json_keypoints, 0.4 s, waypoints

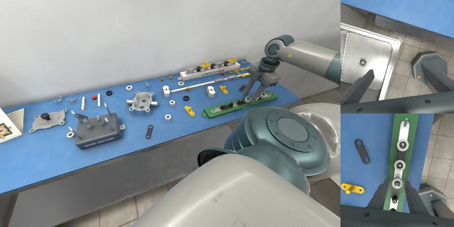R 197 -714 45, 0 -1 -100, -90 43 0, 42. L 451 474 307, 0 0 -100, 0 -100 0, 128. Base. Head -44 49. Camera 107 -55 531, 46 -45 -76, -70 -72 0
{"right": {"points": [197.1, -712.8, 164.8, 225.1, -726.9, 44.8, 168.9, -700.3, 44.7]}, "left": {"points": [451.1, 473.7, 426.9, 451.0, 399.7, 307.0, 450.8, 547.7, 306.9]}, "base": [0.0, 0.0, 0.000], "head": [-0.773, 0.863]}

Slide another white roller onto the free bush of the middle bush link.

{"right": {"points": [236.9, -670.5, 206.9, 265.0, -684.7, 86.9, 208.7, -658.1, 86.8]}, "left": {"points": [450.8, 473.8, 427.0, 450.7, 399.7, 307.1, 450.5, 547.7, 307.0]}, "base": [0.3, 0.0, 0.000], "head": [-0.770, 0.863]}
